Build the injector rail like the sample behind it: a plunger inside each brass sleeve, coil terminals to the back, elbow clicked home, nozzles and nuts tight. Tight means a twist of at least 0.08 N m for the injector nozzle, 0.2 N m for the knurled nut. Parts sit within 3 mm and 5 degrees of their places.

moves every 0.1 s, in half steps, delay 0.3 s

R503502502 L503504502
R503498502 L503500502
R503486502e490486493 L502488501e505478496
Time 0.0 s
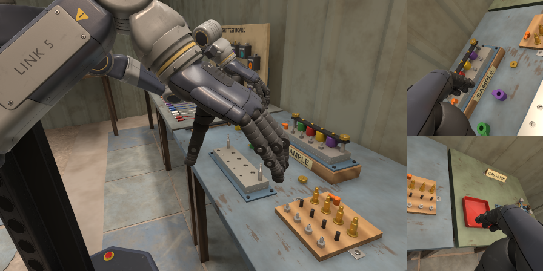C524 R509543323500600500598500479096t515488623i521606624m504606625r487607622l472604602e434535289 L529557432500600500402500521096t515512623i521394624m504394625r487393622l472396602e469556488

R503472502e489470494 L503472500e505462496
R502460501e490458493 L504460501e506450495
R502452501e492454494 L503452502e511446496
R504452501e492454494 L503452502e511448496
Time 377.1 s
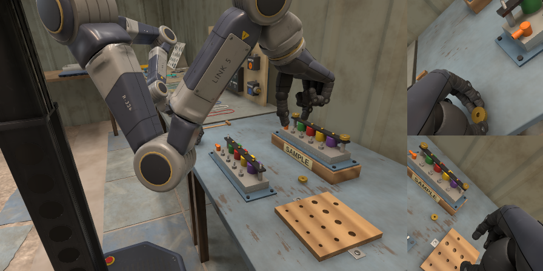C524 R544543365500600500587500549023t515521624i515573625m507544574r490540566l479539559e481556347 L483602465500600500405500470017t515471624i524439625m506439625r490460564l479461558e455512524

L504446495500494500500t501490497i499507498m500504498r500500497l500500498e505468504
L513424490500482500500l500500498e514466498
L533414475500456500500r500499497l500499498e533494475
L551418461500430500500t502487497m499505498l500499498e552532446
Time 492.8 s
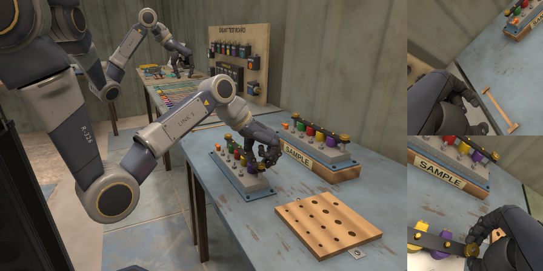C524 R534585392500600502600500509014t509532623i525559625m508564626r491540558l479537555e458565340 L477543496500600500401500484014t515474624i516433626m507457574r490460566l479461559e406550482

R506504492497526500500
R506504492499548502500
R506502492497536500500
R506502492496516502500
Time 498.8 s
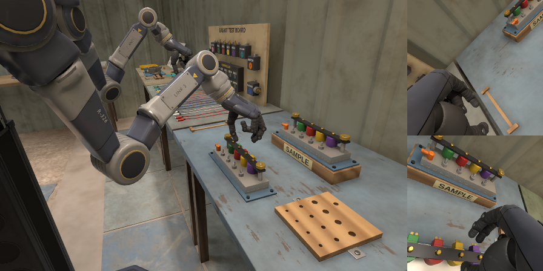C524 R525575416500600499599500516037t514521624i523572625m506572625r490540566l479539560e458562359 L478543495500600500401500484014t515474624i516433626m507457574r490460566l479461559e406549482

R485504561502400501500
R486506559502400501500
R484504558502404501500
R489504549500422503500
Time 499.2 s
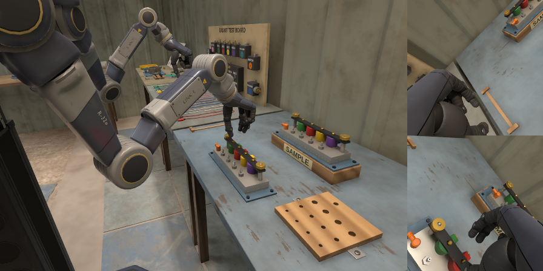C524 R521575429500600499561501579037t514521624i523572625m506572625r490540566l479539560e463560359 L478543495500600500401500484014t515474624i516433626m507457574r490460566l479461559e406549482

R495504534500446503500
R499504519502470501500
R501502508502488501500
hold
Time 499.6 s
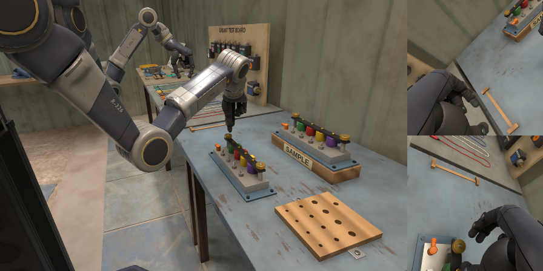C524 R517576440500600499501501600037t514521624i523572625m506572625r490540566l479539560e473553366 L478543495500600500401500484014t515474624i516433626m507457574r490460566l479461559e406549482

R504504501
hold
hold
R503512502t501503500i500497500m500497500
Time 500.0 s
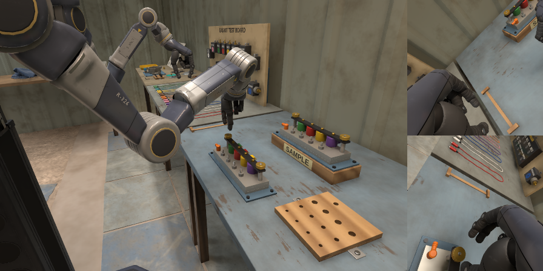C524 R517575441500600500492500600037t514521624i523572625m506572625r490540566l479539560e474552366 L478543495500600500401500484014t515474624i516433626m507457574r490460566l479461559e406549482

R502520501t501509499i500496500m500496499r500500499l500500499
R502528501t501503500i500498500m500498500r500500501l500501500
R503532502t501510498i500496499m500495499r500500499l500500499
R504534501t500498500i501500500m500500501r500500501l500500501
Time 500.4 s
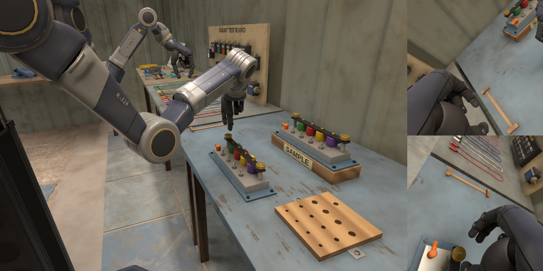C524 R517577441500600500493500600034t515522624i523571625m506571625r490540566l479539560e474553366 L478543495500600500401500484014t515474624i516433626m507457574r490460566l479461559e406549482

R504530501
R503522502t499495501i500501501
R503516502m500501500l501500500
R503512502
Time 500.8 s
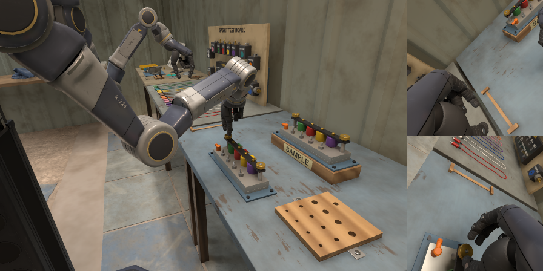C524 R516583441500600500493500600025t516528623i524568625m506568625r490540566l478539560e473554365 L478543495500600500401500484014t515474624i516433626m507457574r490460566l479461559e406549482

hold
hold
hold
Rt500505500i500494500m500495500
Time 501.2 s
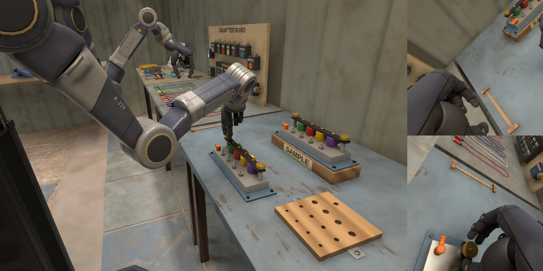C524 R516585441500600500493500600030t515524624i524569626m506569625r490540566l479539560e472554364 L478543495500600500401500484014t515474624i516433626m507457574r490460566l479461559e406549482

hold
Ri500494500m500495500
Rt500504500i500496500m500495500
Rt500504500i500499499m500495500
Rt500499500m500494500
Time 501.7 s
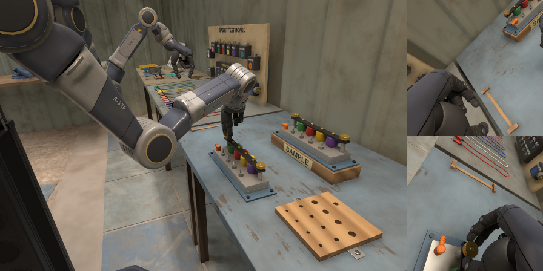C524 R516585441500600500493500600021t515529624i524564626m506564625r490540566l479539560e472554364 L478543495500600500401500484014t515474624i516433626m507457574r490460566l479461559e406549482

Rt501515496i498490497m499493497r500500498l500500499
Rt503527489i497483495m499487493r500500497l500500497
Rt504535484i497480493m499484491
Rt504530487i498483494m500487493r500500497l501500497
Rr500500497l501501497
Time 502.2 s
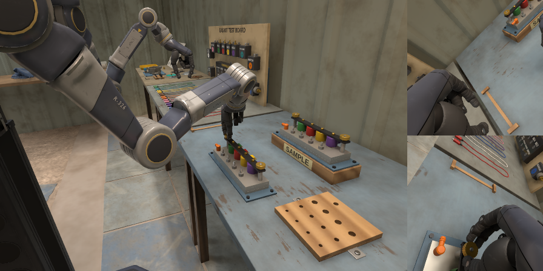C524 R516585441500600500493500600016t515531624i523562625m506561625r490540565l479539559e472554364 L478543495500600500401500484014t515474624i516433626m507457574r490460566l479461559e406549482

Rt504528488
Rr500500497l500500498
Rl502497501
hold
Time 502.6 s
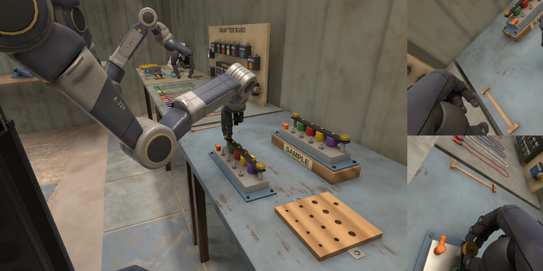C524 R516585441500600500493500600015t515532624i525562625m507561625r490540561l479540555e472554364 L478543495500600500401500484014t515474624i516433626m507457574r490460566l479461559e406549482

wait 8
R506504502498534499500e461522489
R507504500498570499500
R507502500500586500500
R507502500500582500500
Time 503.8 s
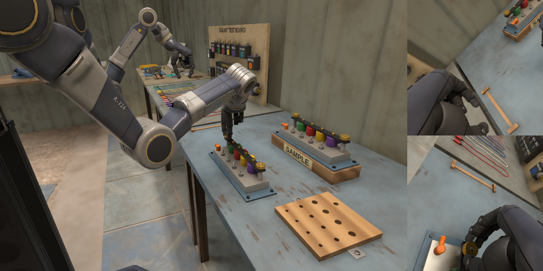C524 R516585441500600500502500600015t514532624i525561625m507561625r490540560l480537556e470555364 L478543495500600500401500484014t515474624i516433626m507457574r490460566l479461559e406549482

R508502499501552498500
hold
hold
hold
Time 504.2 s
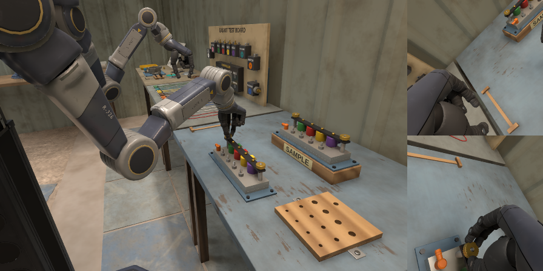C524 R516585441500600500552500585013t507533623i525559625m508563625r490540560l480537556e462560362 L477543496500600500401500484014t515474624i516433626m507457574r490460566l479461559e406549482

R508502499499526502500
R508502499499548502500
R506502499500536500500l499500500
Rm499489495
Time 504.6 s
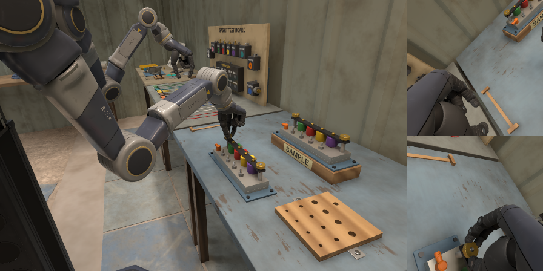C524 R516585441500600500559500581012t507533623i526560625m507561625r490540560l480537556e461560362 L478543495500600500401500484014t515474624i516433626m507457574r490460566l479461559e406549482

Rt514525490
hold
R506502499497506500500t514524491
R506502499497526500500
